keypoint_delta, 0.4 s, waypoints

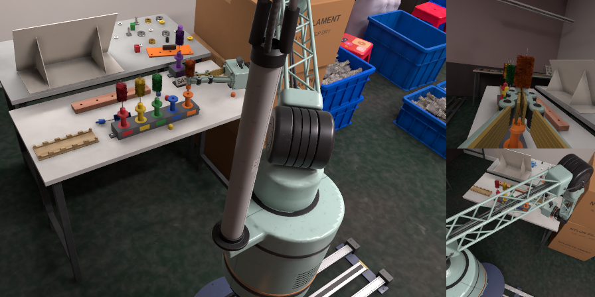R -25 927 1446, -94 2 -34, -34 0 94, 1. Base. Camera 1858, 8 67 74, 99 -11 0

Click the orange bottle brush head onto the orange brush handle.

R500510501499503503502503495 B500500500
